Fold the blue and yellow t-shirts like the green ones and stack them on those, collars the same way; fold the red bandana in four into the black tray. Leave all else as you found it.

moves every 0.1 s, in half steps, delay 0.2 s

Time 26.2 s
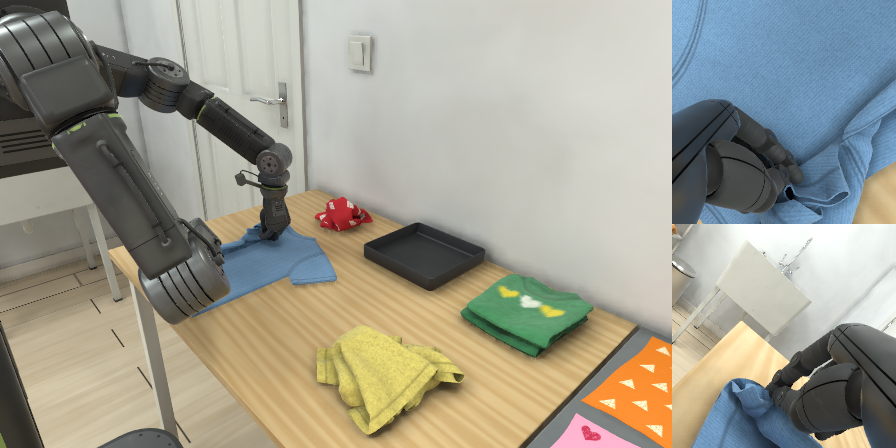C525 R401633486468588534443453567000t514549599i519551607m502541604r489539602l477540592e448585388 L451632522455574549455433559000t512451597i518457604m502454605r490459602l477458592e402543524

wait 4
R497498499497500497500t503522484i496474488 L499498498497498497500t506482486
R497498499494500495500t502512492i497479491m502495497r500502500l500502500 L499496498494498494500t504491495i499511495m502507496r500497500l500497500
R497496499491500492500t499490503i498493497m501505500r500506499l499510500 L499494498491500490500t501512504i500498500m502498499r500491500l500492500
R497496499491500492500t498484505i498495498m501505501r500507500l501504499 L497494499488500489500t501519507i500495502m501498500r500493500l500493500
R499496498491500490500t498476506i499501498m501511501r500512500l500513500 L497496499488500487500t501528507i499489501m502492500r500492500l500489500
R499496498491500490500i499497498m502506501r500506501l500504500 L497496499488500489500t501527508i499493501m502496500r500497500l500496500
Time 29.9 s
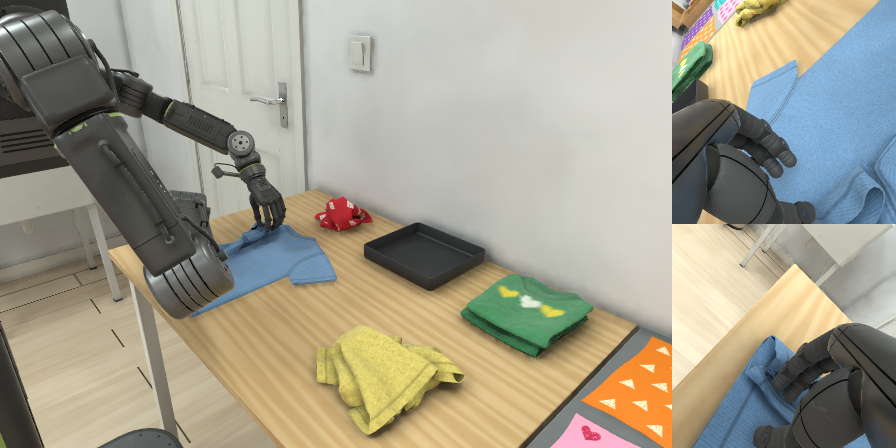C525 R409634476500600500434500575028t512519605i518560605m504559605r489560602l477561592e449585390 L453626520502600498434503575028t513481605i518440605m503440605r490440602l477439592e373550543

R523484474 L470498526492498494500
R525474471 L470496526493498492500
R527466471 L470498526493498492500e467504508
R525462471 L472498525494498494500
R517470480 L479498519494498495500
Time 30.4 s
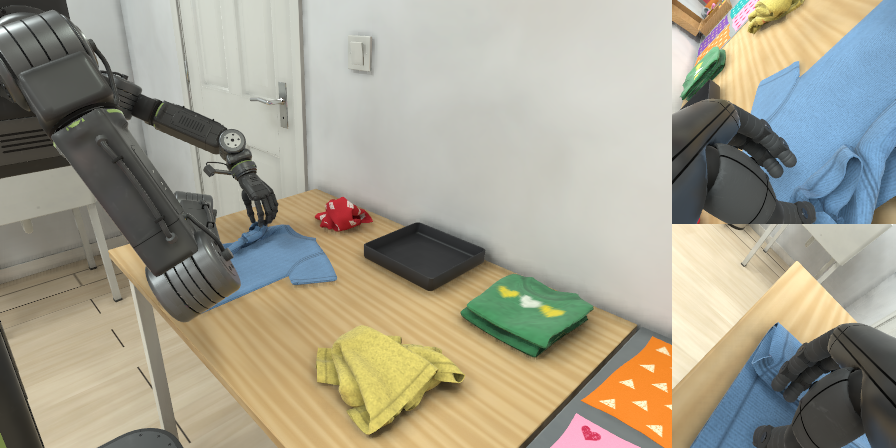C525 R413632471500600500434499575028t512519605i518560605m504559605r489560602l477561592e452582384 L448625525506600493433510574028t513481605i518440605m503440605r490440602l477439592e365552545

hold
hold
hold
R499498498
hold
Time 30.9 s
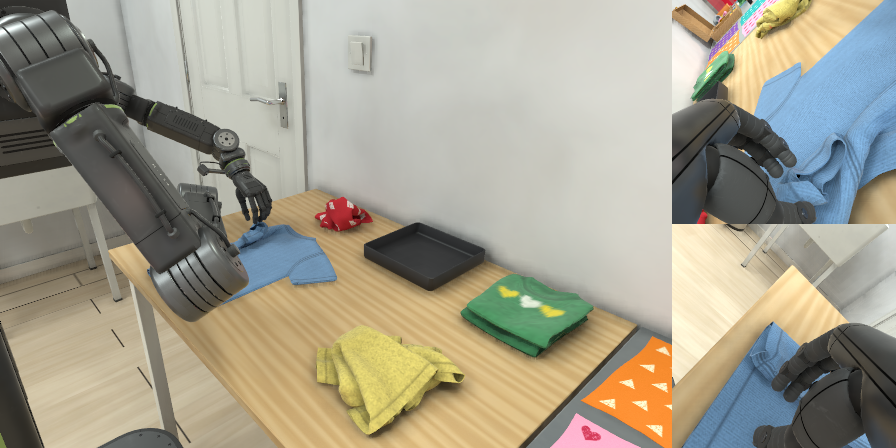C525 R417627468500600500434500575028t512519605i518560605m504559605r489560602l477561592e456579381 L444625529510599490433514573028t513481605i518440605m503440605r490440602l477439592e361552546

hold
hold
L499498498
L499498496
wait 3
L485502507506500505500t500497499i500501500r500502500l500501500
L471504515512500511500t501489497i500505499m500502499r500504500l500503500
L462508518515500516500t500496500i500504500m500504500
L464510518517500516500t501487497i500506499m500503499
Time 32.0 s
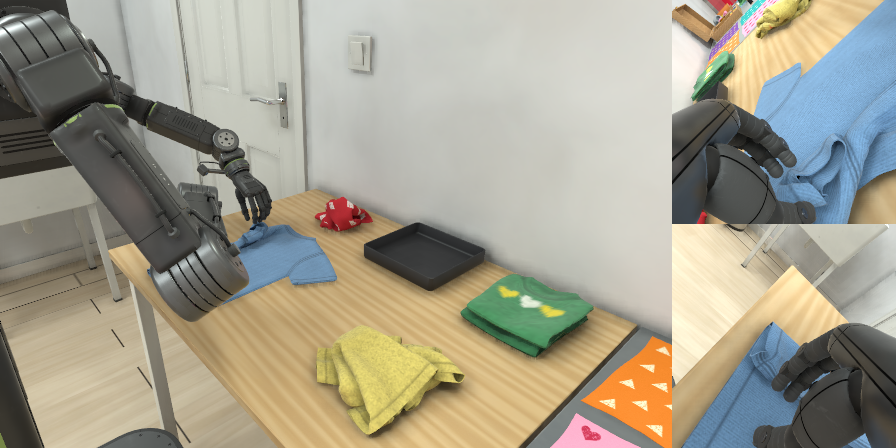C525 R417627467500600500434500575028t512519605i518560605m504559605r489560602l477561592e456579381 L444625529509599490433513573028t513481605i518440605m503440605r490440602l477439592e360552546

L471516513512500513500t502476491i499512496m501507498r500503500l500504500
L479520507t500503500i500499500m500499500r500501500l500501500
L491522499503500503500t500497499i500503499m500503500r500505500l500505500
L500522492t499516505i501494502m500499501r500499500l500499500
L510518484m500500501
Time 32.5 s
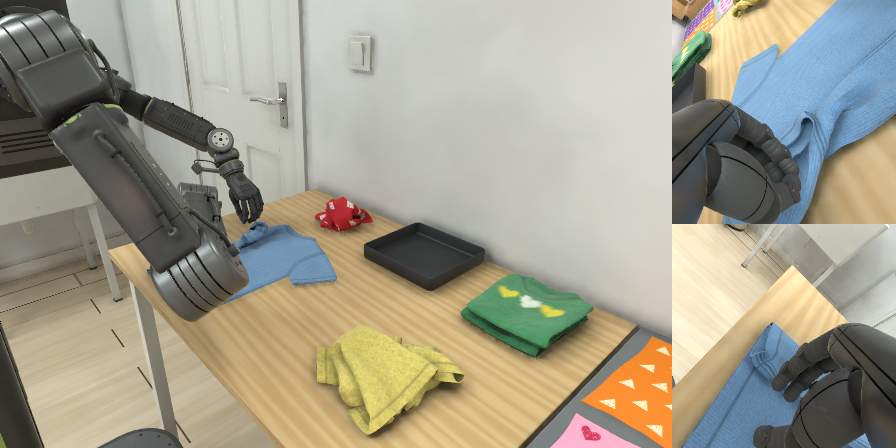C525 R417627467500600500434500575028t512519605i518560605m504559605r489560602l477561592e456579381 L438628533500600499432501573000t514461599i517451603m504446603r490445602l476443592e359549548

L516514478
L523510474i500498501
L526506469
L528504468e532502490
L529502466
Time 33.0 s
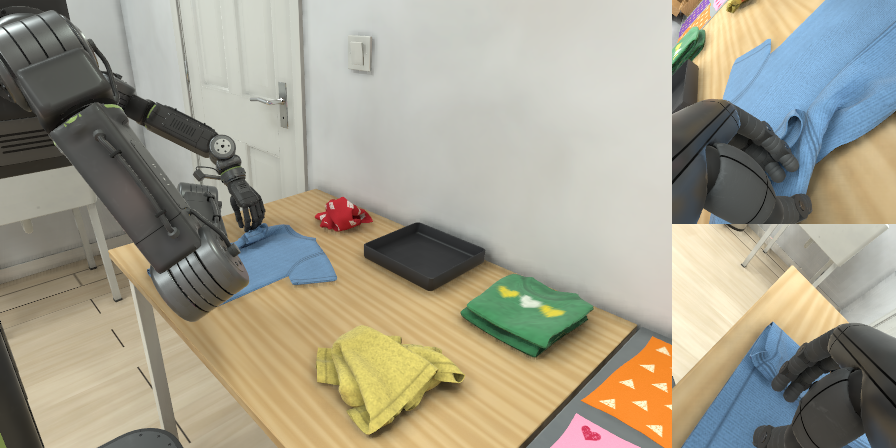C525 R417627468500600500434500575028t512519605i518560605m504559605r489560602l477561592e456579381 L439632530500600499432500573018t513476604i518445605m503445605r490444602l476443592e361552546

L529502466
L531502465
L531502465
L532500463
L532500463
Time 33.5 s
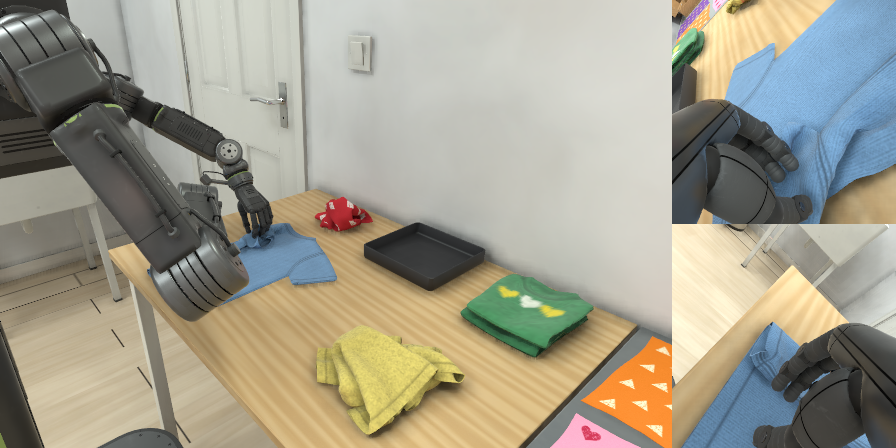C525 R417627467500600500434500575028t512519605i518560605m504559605r489560602l477561592e456579381 L445633524500600500432500573019t513477604i518444605m503444605r490444602l476443592e367552544

L532500463
L532500463
L532502463
L534500462
L532500463e540500479
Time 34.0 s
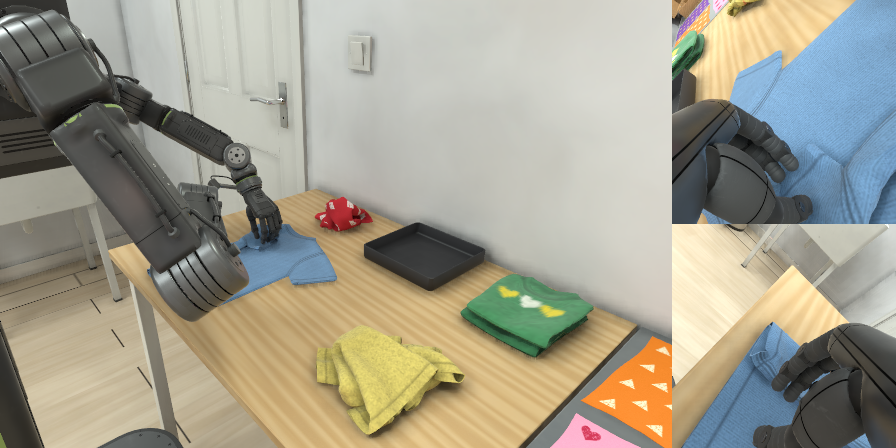C525 R417627467500600500434500575028t512519605i518560605m504559605r489560602l477561592e456579381 L452633517500600500432500573020t513477604i518444605m503444605r490444602l476443592e373554541

L532500463
L534500462
L532498463
L532496461
L532490463
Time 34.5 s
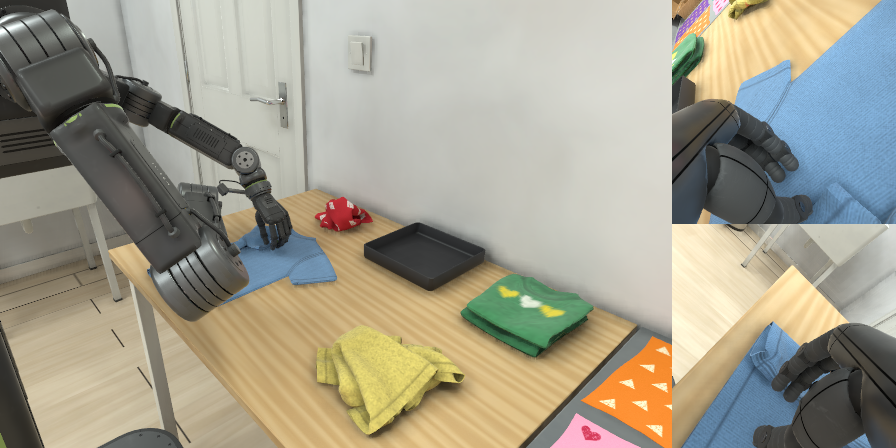C525 R417627467500600500434500575028t512519605i518560605m504559605r489560602l477561592e456578381 L458634510500600500432500573020t513477604i518444605m503444605r490444602l476443592e380554537

L532484463
L532478463
L529476466
L520480477
L510488486
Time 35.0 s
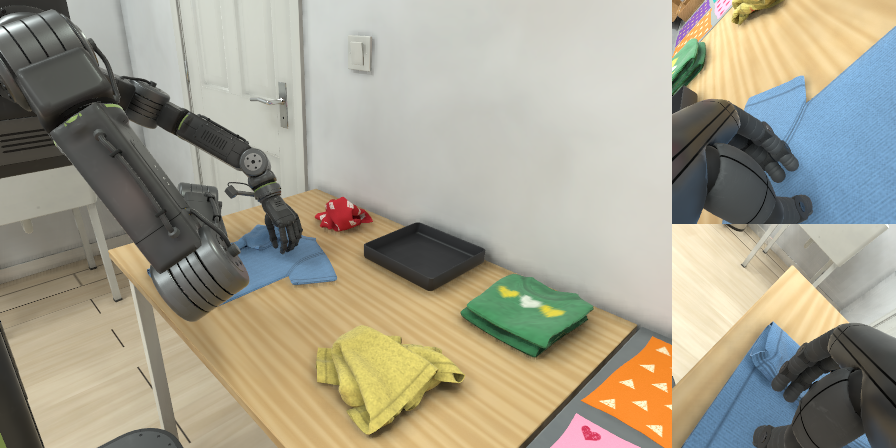C525 R417627467500600500434500575028t512519605i518560605m504559605r489560602l477561592e456578381 L465632502500600500432500573020t513477604i518444605m503444605r490444602l476443592e387554532

hold
hold
hold
R525494478 L483486499
R553488456 L466476498e479474534
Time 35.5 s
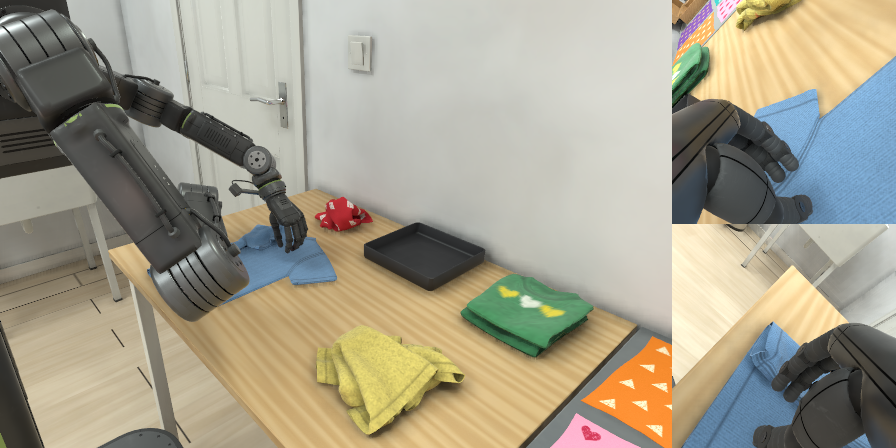C525 R417627467500600500434500575028t512519605i518560605m504559605r489560602l477561592e456578381 L468630499500600500432500573020t513477604i518444605m503444605r490444602l476443592e389553531

R575482439 L451466498
R584480432 L444464496
R586478432 L441464493
R588480433 L441468487
R586480440 L440474477
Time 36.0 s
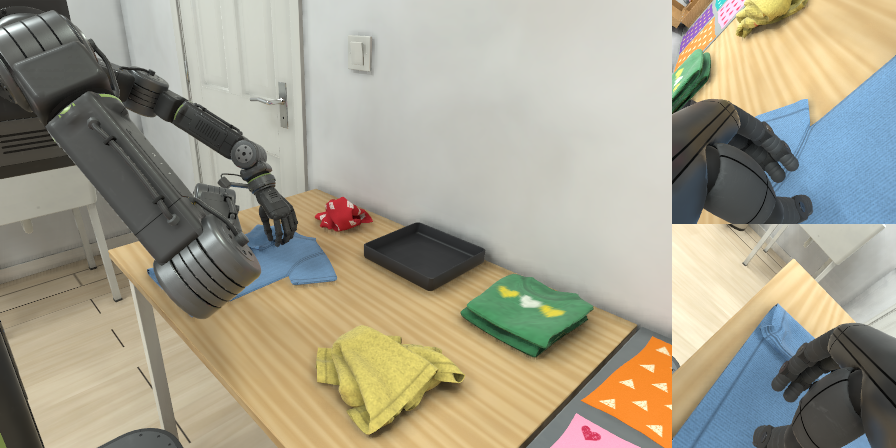C525 R428625458500600501434499575028t512519605i518560605m504559605r489560602l477561592e461571372 L461625499501600500432500573020t513477604i518444605m503444605r490444602l476443592e385548537

R588482452 L439482465
R588486473 L439488452
R591490497 L437494444e487484512
R592494520 L437498440
R591498537 L437498438
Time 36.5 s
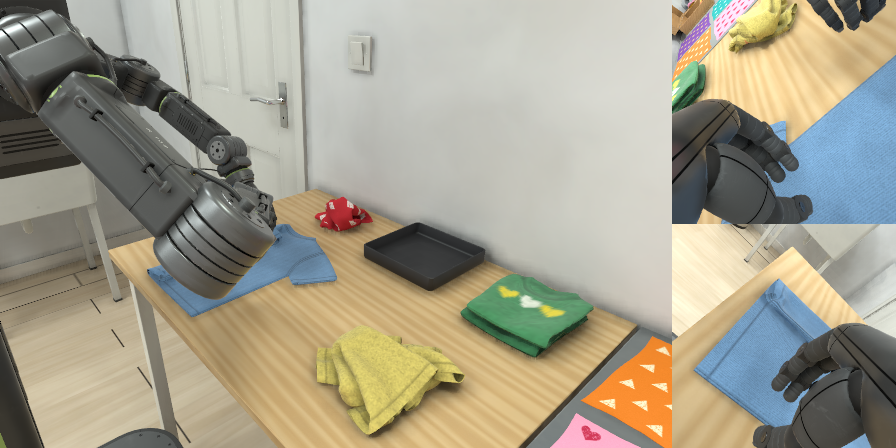C525 R444622449500600501434499575028t512519605i518560605m504559605r489560602l477561592e467557362 L451621495501600500432500573020t513477604i518444605m503444605r490444602l476443592e379543544

R592498547 L440500435
R591498551 L444500434t500501500i500499500m500499500r500499500l501499500
R587498552 L453502435
R583498552l500501500 L460506437t500502500i500498500m500498500r500498500l500498500
R573500555499502498500 L468508437500502500500
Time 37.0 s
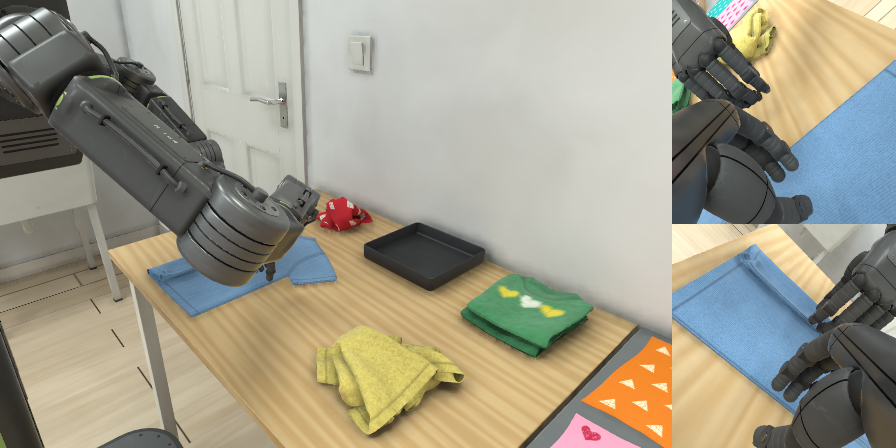C525 R464621455499600500434499575028t512519605i518560605m504559605r489560602l477561592e470558368 L438621481500600500432500573020t513477604i518444605m503444605r490444602l477442592e375544545

R565502555499504498500m500501500 L472510437t500503500i500498500m500498500r500498500l500498500
R556504558 L476510436t500502500
R550504560499506498500t500499500i500501501r500501500 L476512436t500502500i500498500m500498500r500498500l500498500
R546504561 L478512436
R544504560501506497500i500501500l500501500 L478512436500502500500t500502500i500498500m500498500r500498500l500498500
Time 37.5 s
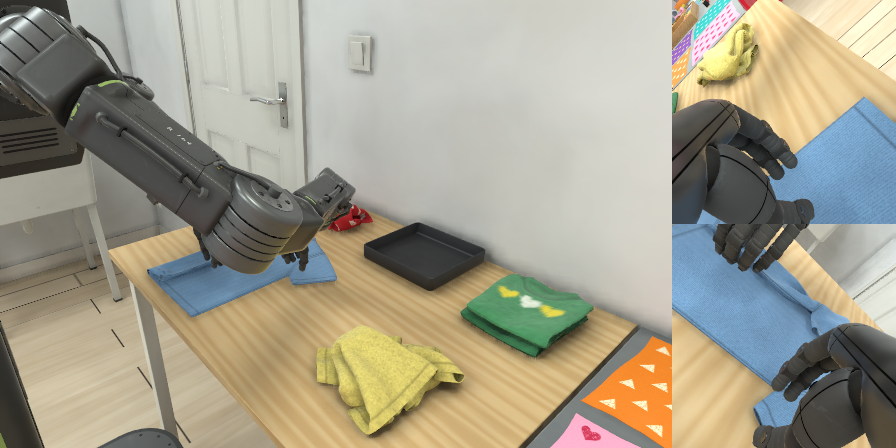C525 R477622465499600500435500576028t512519605i518560605m504560605r489560602l477562592e473561381 L433623471500600500433500574025t513480604i518442605m503442605r490441602l477440592e373552542

R542506560 L478510436l500498500
R541506557501506497500 L479510439
R528504544 L484506457
hold
hold
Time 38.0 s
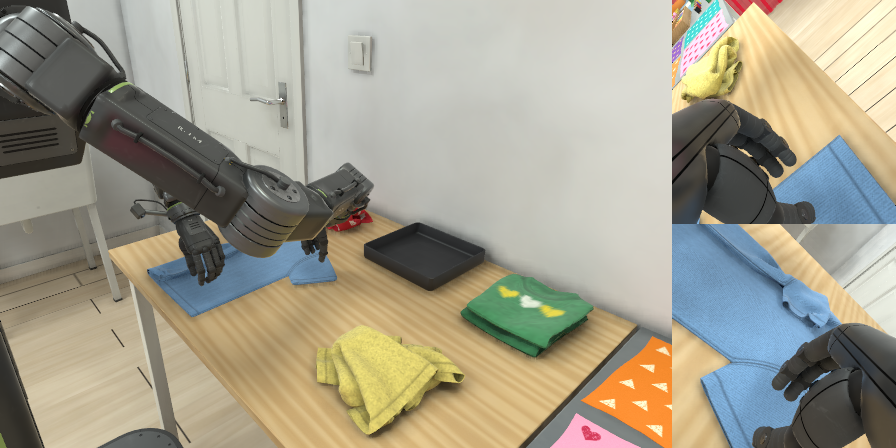C525 R487623478499600500438500578030t512518605i518561605m504560605r489561602l477563592e474563394 L429626457500600500433500574029t513481604i518439605m503440605r490439602l477437592e374561536

R501498502
R500498500500500500500
L497500499
hold
hold
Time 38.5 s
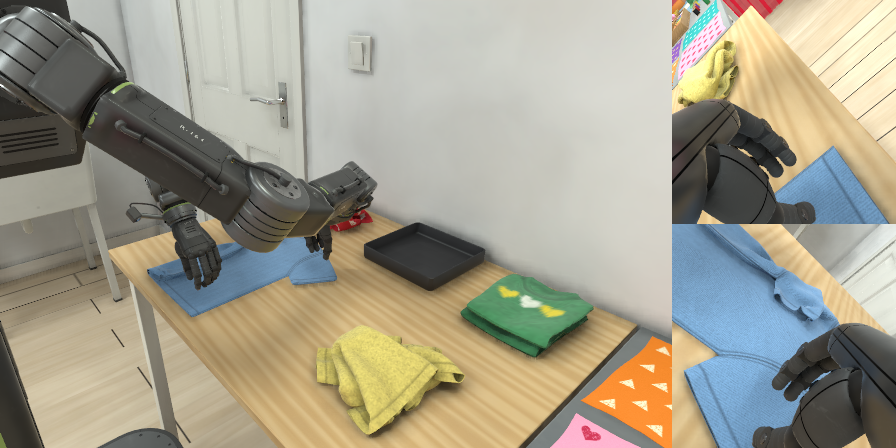C525 R489623480500600500439500579030t512518605i518561605m504560605r489561602l477563592e474563398 L428626455500600500433500574029t513482604i518439605m503439605r490439602l477437592e375563534

hold
hold
hold
L496500501
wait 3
R482500522503498503500
R464502547508498506500
R452504567511496509500
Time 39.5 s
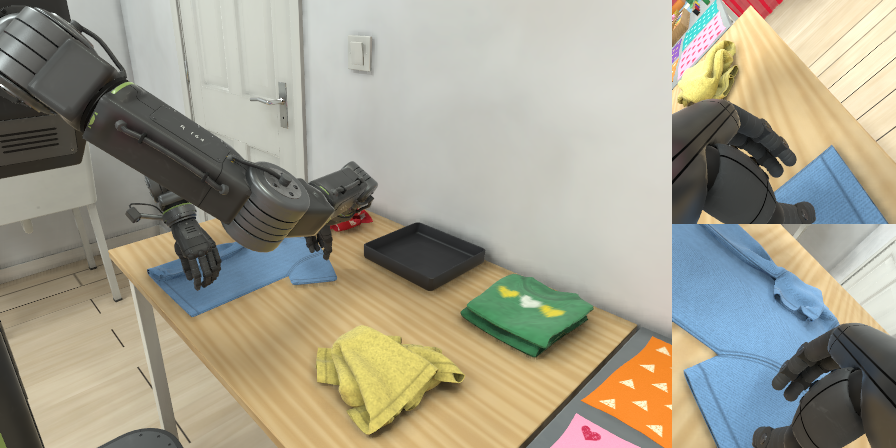C525 R489623480500600500439500579030t512518605i518561605m504560605r489561602l477563592e474563398 L428626455500600500433500574029t513482604i518439605m503439605r490439602l477437592e374563534

R445504573514496510500
R444504576514496512500
R444504576514496512500
R444504576514498512500
R444506576514496510500e474510565
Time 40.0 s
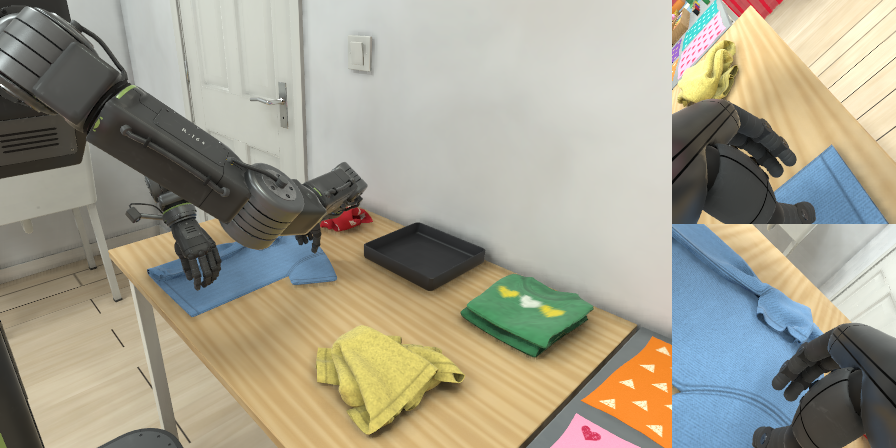C525 R481624491494600507437491577030t512518605i518561605m504560605r489561602l477563592e471567407 L428626455500600500433500574029t513482604i518439605m503439605r490439602l477437592e374563534

R443506574514496510500e475506567
R447508571514496510500
R449512566514498512500
R453516558514500512500
R458522548514500512500
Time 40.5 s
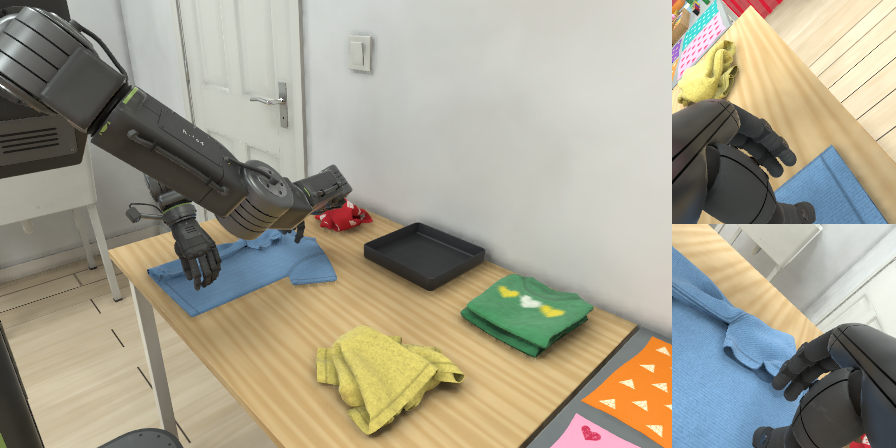C525 R471626507485598515436479574030t512518605i518561605m504560605r489561602l477563592e466569419 L428626455500600500433500574029t513482604i518439605m503439605r490439602l477437592e374563534

R464524540512500511500
R470524532509500510500
R477524526
R481524519
R485522513
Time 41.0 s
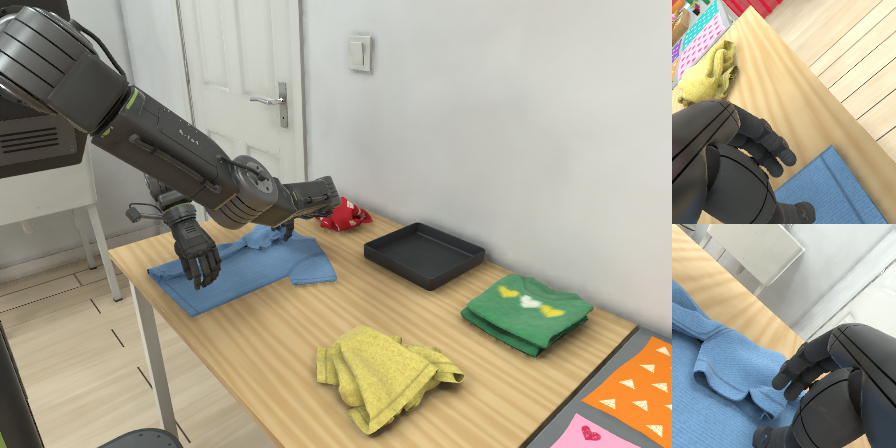C525 R463630517477594524438467571030t512518605i518561605m504560605r489561602l477563592e459570430 L428626455500600500433500574029t513482604i518439605m503439605r490439602l477437592e374563534

R489514505
hold
hold
hold
R497498499
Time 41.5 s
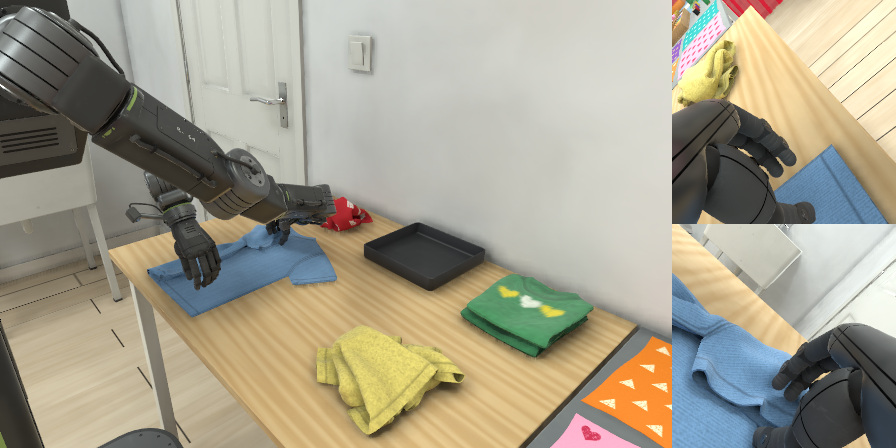C525 R461634520476594525439466571030t512518605i518561605m504560605r489561602l477563592e455569436 L428626455500600500433500574029t513482604i518439605m503439605r490439602l477437592e374563534

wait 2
Rt500502500i500498500m500498500r500498500l500498500
Rt501505499r500494500l500494500
R497500499t501510498i500496499m500497499
Rt501513497i500494499m500497499r500495500l500495500
Rt500498500i500500501m499500500r500502500l500502500
Ri500502501
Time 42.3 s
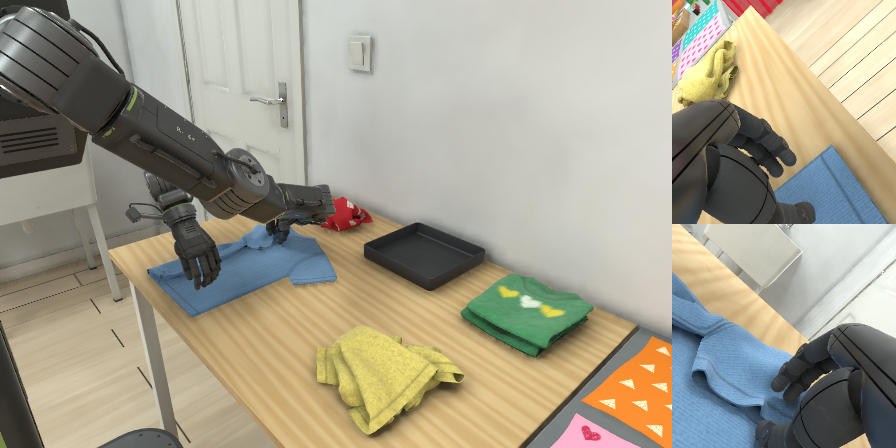C525 R460634520476594525439466571021t513524604i518558605m504558605r489556602l476558592e455569437 L428626455500600500433500574029t513482604i518439605m503439605r490439602l477437592e374563534

hold
Rt500500501i500498500m500499500r500496500l500496500
Rt500507499i500495499m501498499r500494500l500494500
Rt500503501i500496500m500496500r500497500l501497500
R497498499t500503500m500498500r500496500l501496500
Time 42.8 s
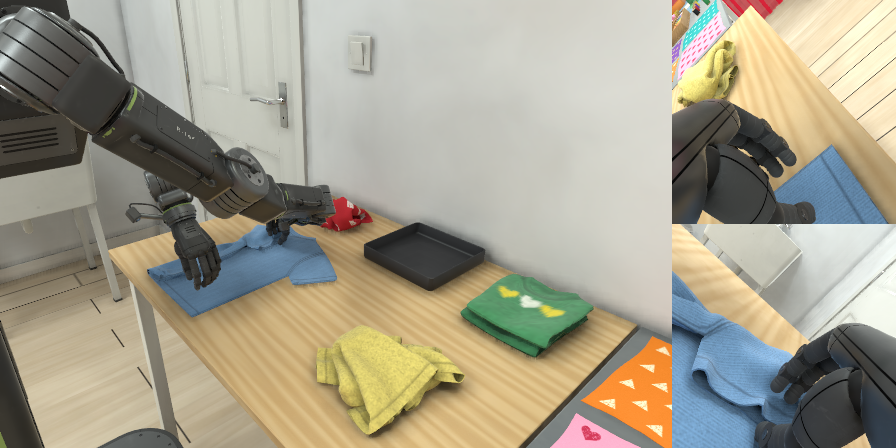C525 R460635520476594525439466571023t513522604i518557606m503558605r489556602l476558592e455569437 L428626455500600500433500574029t513482604i518439605m503439605r490439602l477437592e374563534

Rt500505499i500497499m500498500r500497500
Rt500501500i500499500m501500500r500499500l500499500
Rt500504499i500497499m500499500r500497500l500497500
Rt501506498i500496499m500498499
R497500499t501509497i500495498m500497499
Ri500496499
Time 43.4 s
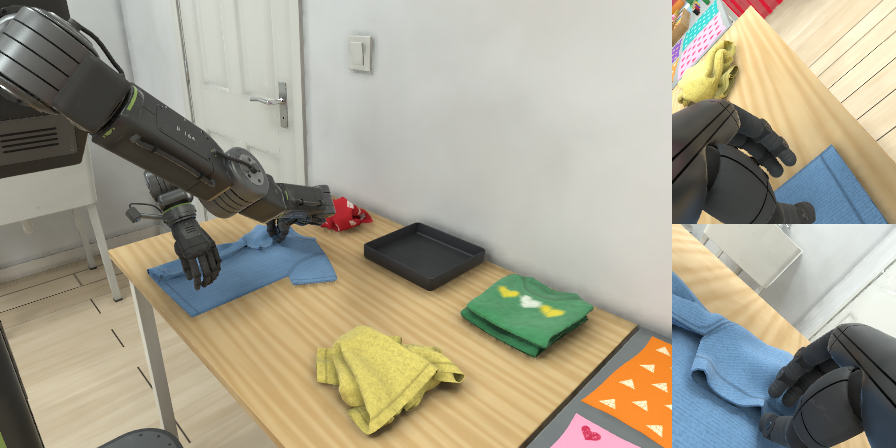C525 R460635521476594525439466571013t513528604i518553605m504555605r489551602l477553592e455569437 L428626455500600500433500574029t513482604i518439605m503439605r490439602l477437592e374563534

hold
Rm500499500r500499500
Rt500501500i500499500m500499500l500499500
R497500497
Rt500502500i500498500m500499500r500499500
Rm500499500l500499500
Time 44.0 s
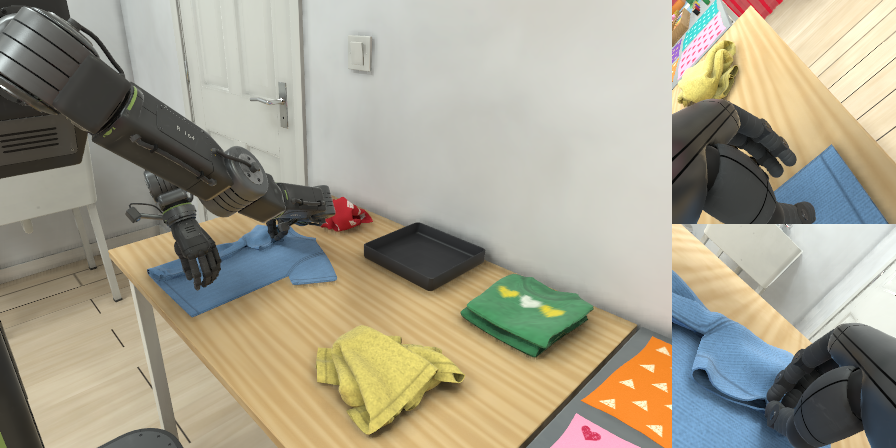C525 R460635521476594525439466571000t514537601i518547604m504552604r489548602l477550592e454569438 L428626455500600500433500574029t513482604i518439605m503439605r490439602l477437592e374563534

R497500499r500499500l500499500
Rt500502499i500498499m500498500r500498500l500498500
hold
hold
Rt500502500
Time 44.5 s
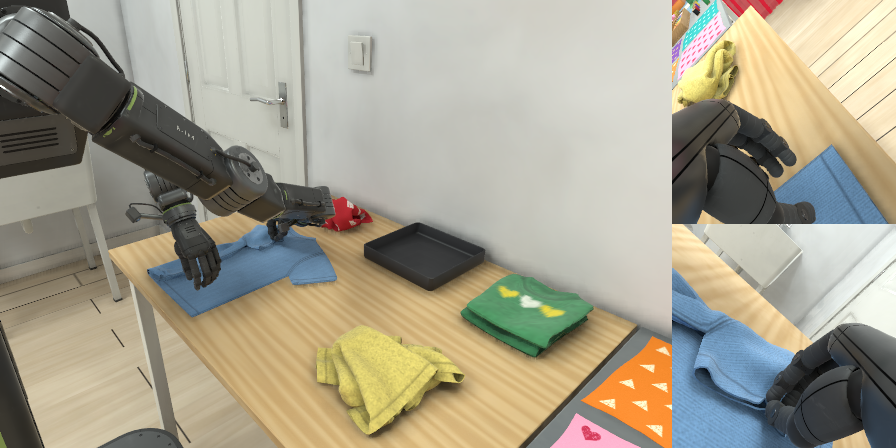C525 R460635521476594525439466571000t514538601i518547604m504550604r489547602l477548592e454569438 L428626455500600500433500574029t513482604i518439605m503439605r490439602l477437592e374563534

hold
Ri499498500
Ri499497500m500499500l500499500
Rt500503499r500499500
Ri500496499
Rm500499500r500498500l500499500
hold
R497496497
Rt501504499i500496499m500499500
hold
Rl500499500
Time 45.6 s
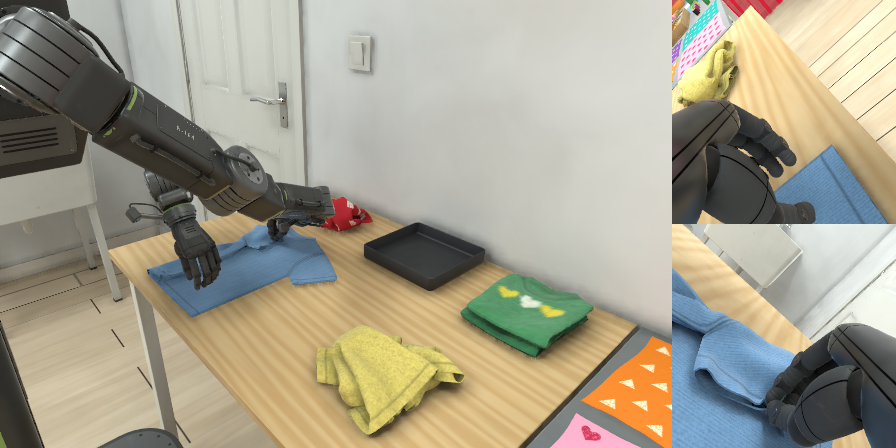C525 R460635521476594525439466571000t513538602i517546604m504547604r489544602l477546592e454569438 L428626455500600500433500574029t513482604i518439605m503439605r490439602l477437592e374563534

Rm500499500r500499500
Rt501504499
Ri499495499l500499500
R499498496i499495498
R503494491t501505498m500499500r500499500l500499500
R508492485i500494498
R512488479
R514486479
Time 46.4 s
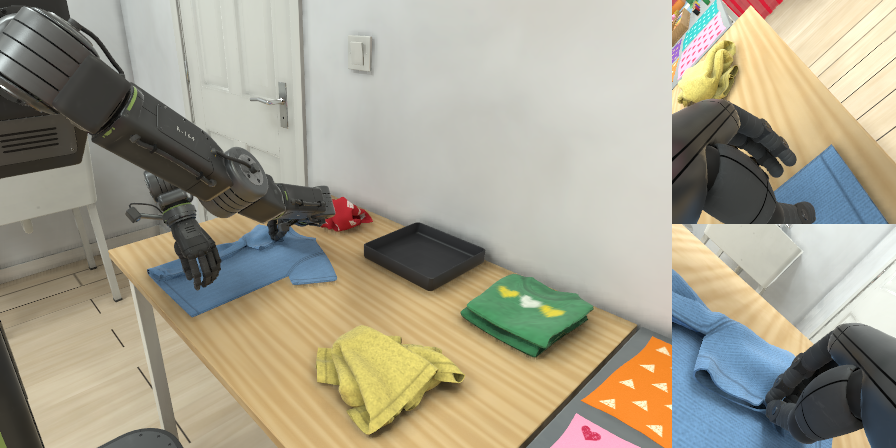C525 R460635520476594525439466571000t513538602i517546605m504546604r489543602l477544592e454569437 L428626455500600500433500574029t513482604i518439605m503439605r490439602l477437592e374563534

R514486479m500499500l500499500
R514488479r500499500
R516492476t500498502i500496500m500497501r500496500l500496500
R517494474m500497501r500500499l500498500
R519496473t500497502i500497500m500500501r500501500l501501500
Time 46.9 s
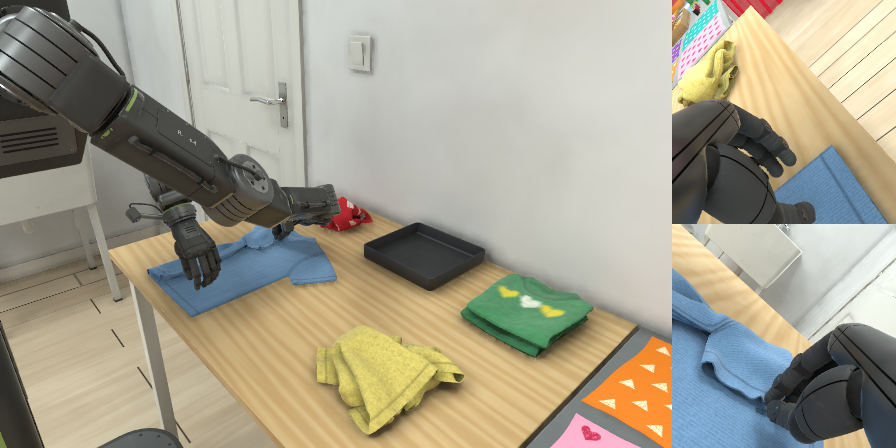C525 R463633516476594525439466571000t513539602i518545605m504546605r489542602l476543592e457570432 L428626455500600500433500574029t513482604i518439605m503439605r490439602l477437592e374563534

R519498473t501504499i499496498m500499499
R517498474i499495498m500498499
R512498479t501509497i499494498m500497499l500501500
Rt501504499i500496499m500499500
hold
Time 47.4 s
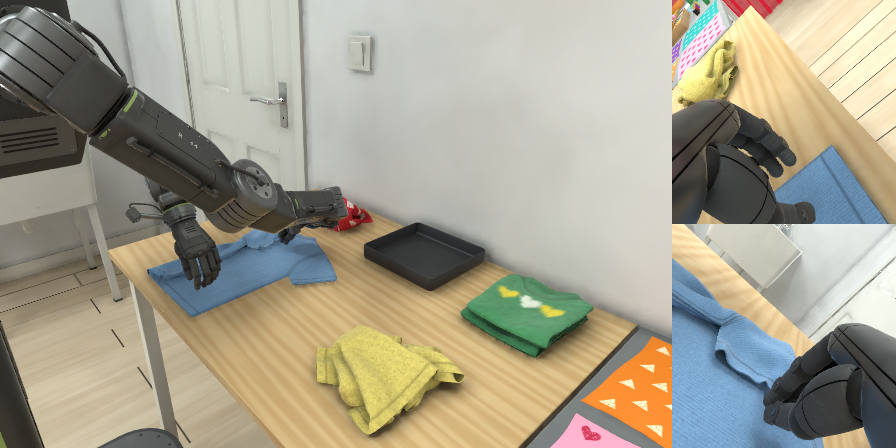C525 R467633512476594525439466571000t512536604i518544605m504543605r489542602l477544592e459571428 L428626455500600500433500574029t513482604i518439605m503439605r490439602l477437592e374563534

Rt501504499
R497498499
R497494503496508499500t501503499i499497499r500501500l500501500
R494490506491522499500t500501499i499498499
R491486511486532496500t500494500i500505500m500506500r500507500l500505500
R490484514484538496500m500505500r500503500l499505500
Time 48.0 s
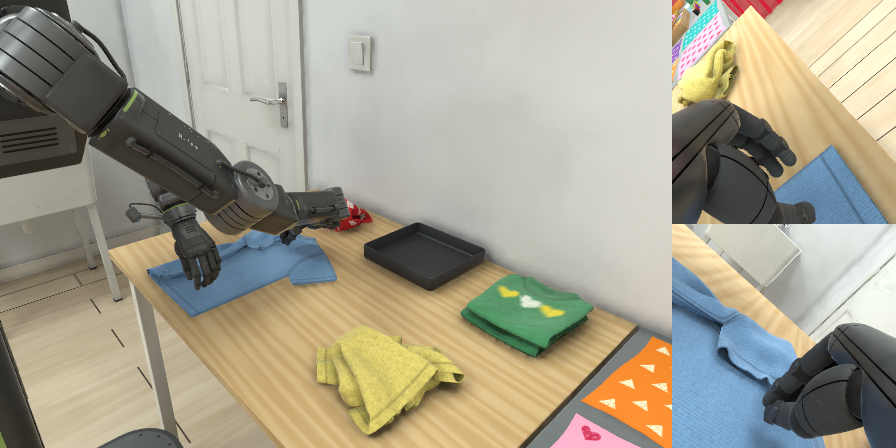C525 R468632511477594524440467573000t512536604i518544606m504543605r489542602l477544592e460571426 L428626455500600500433500574029t513482604i518439605m503439605r490439602l477437592e374563534

R488482514484540496500t500494500i500506500m500506500r500506500l499506500
R486482515484542496500i500504500l500504500
R488480516484542496500t500495500i500505500m500505500r500507500l500506500
R488480516484542496500i500504500r500504500l500504500
R488482516484542496500t501494500i500505500m500506500r500506500l500506500
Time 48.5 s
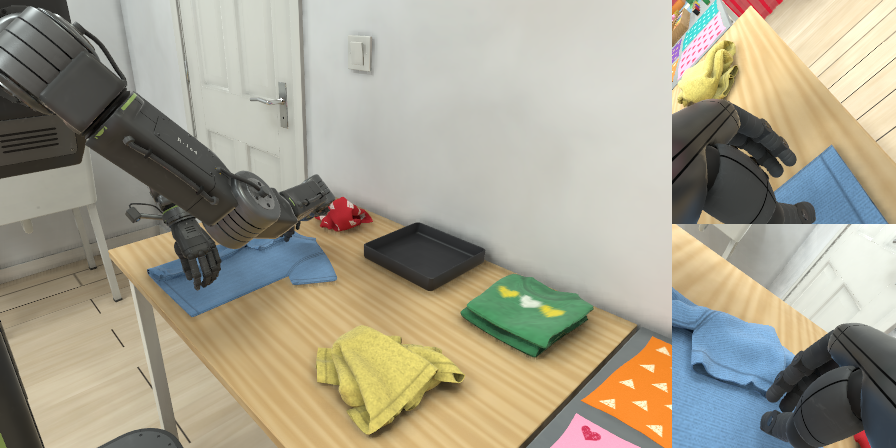C525 R466630514485597518460477589008t512529604i518550606m504549605r489549602l476551592e461573419 L428626455500600500433500574029t513482604i518439605m503439605r490439602l477437592e374563534

R486484517484540496500t500497500m500503500l500503500
R487488519485542498500t500495500i500505500m500505500r500505500l501505500
R487492519489544497500t500498500i500502500m500502500r500502500l501501500
R485496519491546499500t500494500i500505500m500505500r500505500l500506500
R484498517492546496500t500499500i500501500m500501500r500501500l500501500
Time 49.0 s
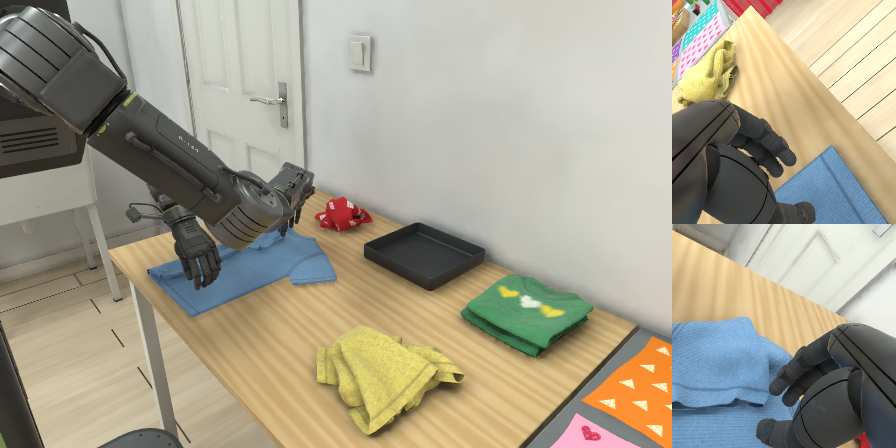C525 R465627517491599510486489598021t512523604i518556606m504556605r489557602l477558592e462573418 L428626455500600500433500574029t513482604i518439605m503439605r490439602l477437592e374563534

R485498519492546496500t500494500i500505500m500505500r500506500l500506500e472516517
R484500517492546496500t500499500i500501500m500501500r500501500l500501500e469516522
R485500519492546496500t500494500i500506500m500506500r500506500l500506500
R487502519492546496500t500499500i500501500m500501500r501500500l500501500
R487502519492546496500t500495500i500505500m500505500r500505500l500505500
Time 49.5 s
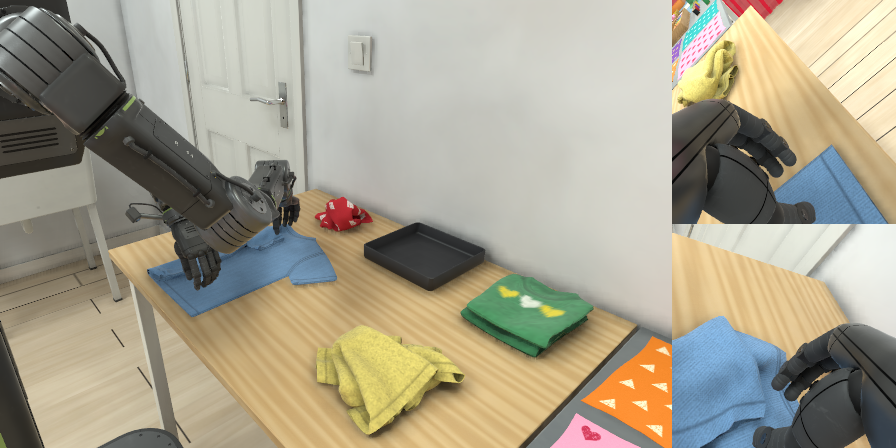C525 R462627520495600506517495598030t512518604i518561606m504561605r489561602l477563592e458576420 L428626455500600500433500574029t513482604i518439605m503439605r490439602l477437592e374563534

R485502519492546496500t500499500i500500499m500501500r500501500l500500499
R485502519492546496500t500496500i500504500m500504500r500504500l500504500
R486506517492546496500
R487510512494538495500
R490516509497528497500
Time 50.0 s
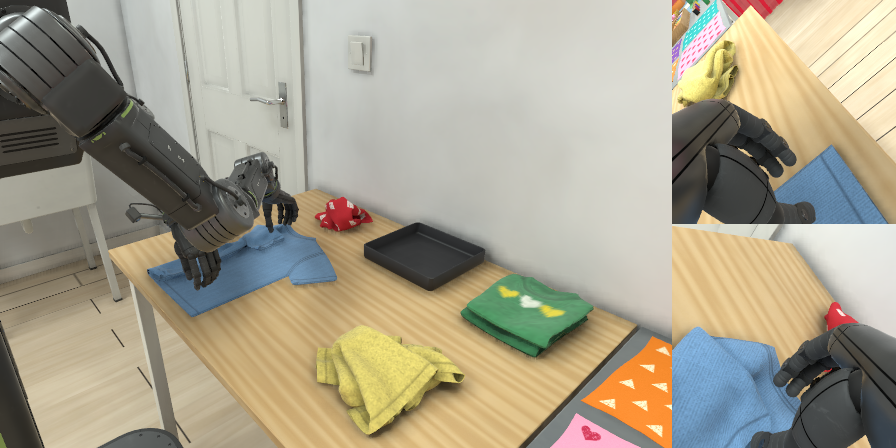C525 R460628524498600502546499589038t512514604i518565605m504565605r490566602l477567592e450579426 L428626455500600500433500574029t513482604i518439605m503439605r490439602l477437592e374563534

R493520504497518499500
R496524501499512498500
R497526499500508500500
R499528498499508498500
R497522499500506500500
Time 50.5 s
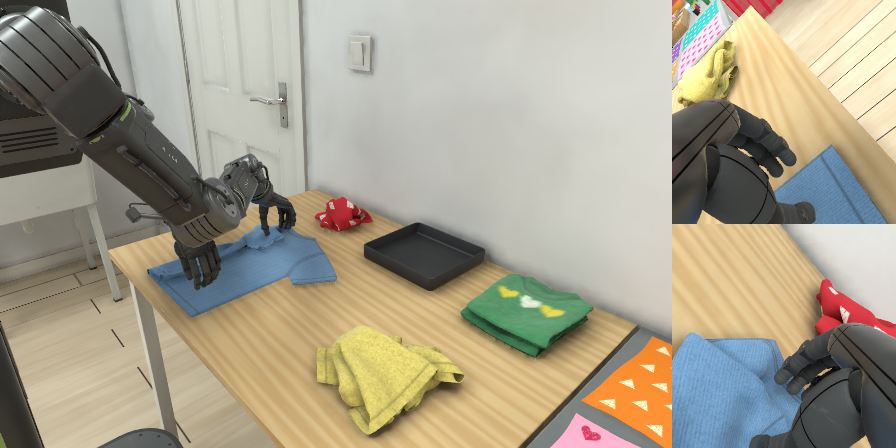C525 R459632526500600500560500580042t512512604i518567606m504567605r490567602l477569592e443580432 L428626455500600500433500574029t513482604i518439605m503439605r490439602l477437592e374563534

hold
hold
hold
hold
hold
